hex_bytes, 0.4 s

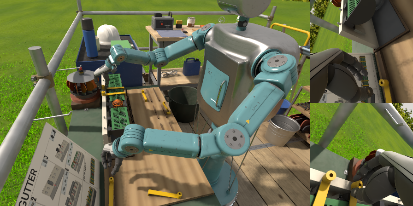R -274 512 898, 1 100 5, -99 0 16, 14, tips 15 32 124, 25 60 125, 6 61 125. L -143 588 419, -19 95 -25, 67 -6 -74, 26, tips 15 -27 124, 24 -67 125, 7 -68 125. Base. Camera 1456, 2 57 82, 100 -4 0

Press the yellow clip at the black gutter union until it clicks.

7F480173F800800800BE17FE7D68007F285F8018008387FF800800800800800800BAB800800800800800800800800800800800800
